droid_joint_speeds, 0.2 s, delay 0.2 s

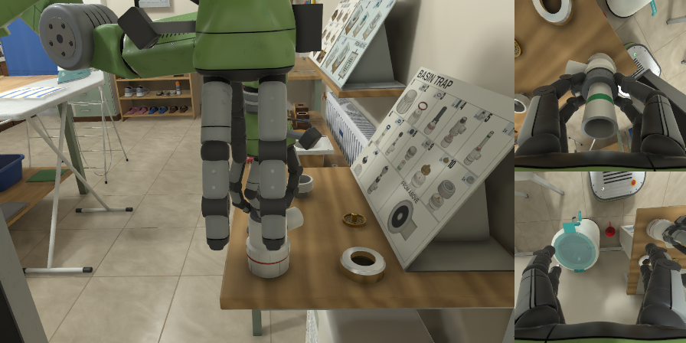R joints -2 -51 86 83 107 163 27, 363 -187 264, 0 0 -100, 14 99 0, 126, tips 18 -74 147, 18 74 147, -18 74 147, -18 -74 147. L joints -27 -29 66 61 138 121 -152, 395 38 121, 0 1 -100, -73 -68 -1, 36, tips 20 25 146, 18 -28 146, -18 -24 146, -18 24 146. Torso joints 842. Base. Camera 348 -464 394, 6 91 -40, 100 -8 -3

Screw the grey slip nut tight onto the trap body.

[0.00, 0.00, 0.00, 0.00, 0.00, 0.00, 0.00, 0.00, 0.000, 0.000, 0.000, 0.000, 0.000, 0.000, 0.000, 0.000, 0.000, 0.000, 0.000, 0.000, 0.00, 0.00, 0.01, 0.00, -0.01, 0.01, 0.00, 0.66, 0.001, 0.013, 0.001, 0.000, -0.008, 0.001, 0.000, -0.008, 0.002, 0.000, 0.006, 0.002, 0.000, 0.000, 0.000, 0.00]
